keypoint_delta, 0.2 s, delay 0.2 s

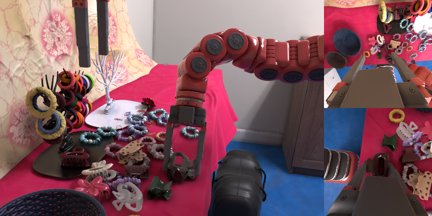R 58 420 661, -10 84 -53, -98 0 19, 60. L -117 152 610, 0 100 0, 19 0 98, 80. Camera 439, 1 38 92, 100 -3 0

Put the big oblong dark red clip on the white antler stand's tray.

R499480500493500502507500499 L500500500500500500500500500
